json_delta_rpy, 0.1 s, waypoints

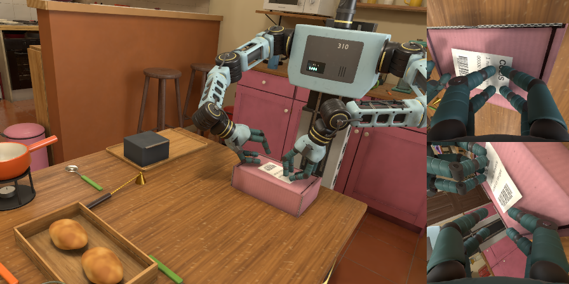R 457 -65 117, -61 59 -53, 23 -51 -83, 29, tips 19 -22 131, 19 23 131, -19 22 131, -19 -22 131. L 469 51 92, -1 -34 -94, 7 94 -34, 6, tips 19 11 131, 19 -11 131, -19 -11 131, -19 10 131. Base. Camera 1305 266 521, -79 -47 -39, -55 83 10

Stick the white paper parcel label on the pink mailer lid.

{"right": {"position": {"x": -3.7, "y": -31.9, "z": 12.2}, "rotation": {"roll": 0.3, "pitch": 0.7, "yaw": -0.2}, "grip": 0.25, "thumb": {"thumb_x": 0.0, "thumb_y": -0.1, "thumb_z": 0.0}, "index": {"index_x": 0.0, "index_y": 0.4, "index_z": -0.1}, "middle": {"middle_x": 0.0, "middle_y": 0.2, "middle_z": -0.2}, "ring": {"ring_x": 0.0, "ring_y": -0.1, "ring_z": -0.1}}, "left": {"position": {"x": -0.4, "y": -1.4, "z": 7.2}, "rotation": {"roll": 5.7, "pitch": 0.3, "yaw": 0.0}, "grip": 0.16, "thumb": {"thumb_x": 0.0, "thumb_y": 8.0, "thumb_z": 2.9}, "index": {"index_x": 0.0, "index_y": -3.0, "index_z": 0.0}, "middle": {"middle_x": 0.0, "middle_y": -3.0, "middle_z": 0.0}, "ring": {"ring_x": 0.0, "ring_y": 19.0, "ring_z": 4.0}}, "base": {"forward": 0.2, "left": 0.7, "turn_left": 0.0}}
